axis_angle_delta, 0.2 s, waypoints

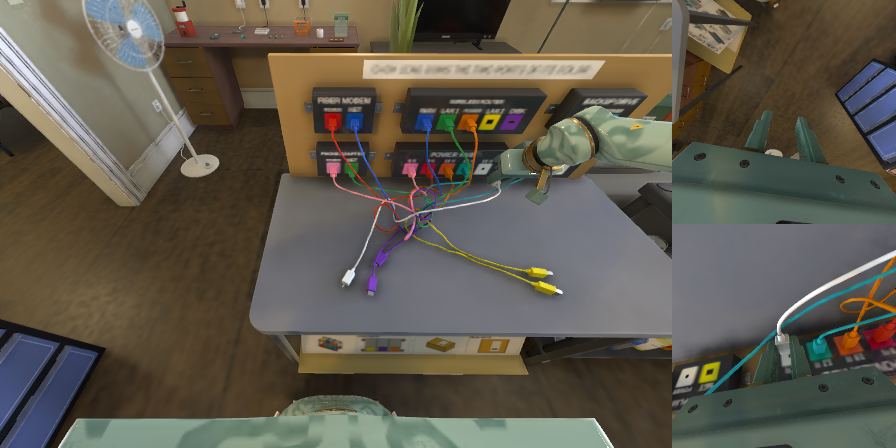R 615 -411 85, 51 -1 -86, 2 100 0, 16. L 268 451 233, 20 7 -98, -35 94 0, 34. Base. Head 0 51. Camera 154 0 477, 63 0 -78, 0 -100 0

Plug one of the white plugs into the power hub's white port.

right position: 0.2 0.1 -0.8; rotation: 0.80 -0.27 -0.54 0.2; gripper: 0.0
left position: 0.0 0.0 0.0; rotation: -0.25 -0.26 0.93 0.3
base: 0.0 0.0 0.0
head: 0.9 -0.2
